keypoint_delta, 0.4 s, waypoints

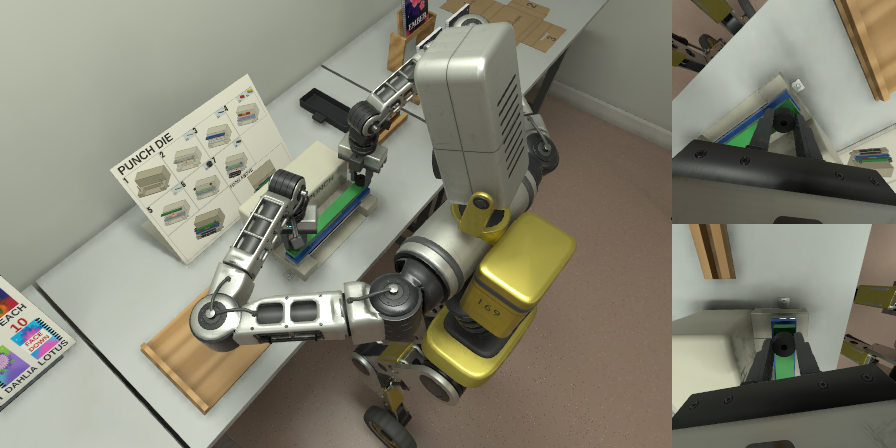R 60 930 761, 0 100 0, 89 0 -46, 29. L -100 930 567, 0 100 -1, -100 0 0, 28. Base. Camera 1863, 0 83 55, 100 0 0

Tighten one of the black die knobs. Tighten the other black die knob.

R500500499481501473521500527 L499500500499501470502501531 B500500500
